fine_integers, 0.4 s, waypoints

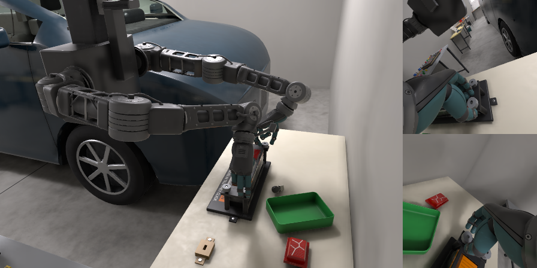R 600 -171 967, 1 0 -100, 11 -99 0, 31, tips 8 23 123, 24 70 125, 6 67 125, -10 43 56. L 600 132 969, 0 0 -100, 93 37 0, 31, tips 13 -22 124, 23 -69 126, 6 -68 125, -10 -42 57. Base. Camera 769 -866 1517, -35 82 -45, 93 37 -6
60022,-17087,96723,31357,1684,111,3083,834,2273,12348,2441,7009,12546,571,6702,12467,-994,4307,5632,59959,13165,96913,-17683,-25950,40,3091,1295,-2244,12443,2321,-6905,12567,586,-6765,12510,-977,-4200,5651,0,0,0

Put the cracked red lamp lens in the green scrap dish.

65030,-20591,98346,29985,8907,173,7232,1434,272,12448,2367,8991,12531,672,9055,12545,-996,4128,6515,58955,14553,100053,-13441,-28342,88,4058,1480,-1922,12437,2318,-7449,12554,586,-7469,12515,-978,-4042,6582,-5,-3,-1
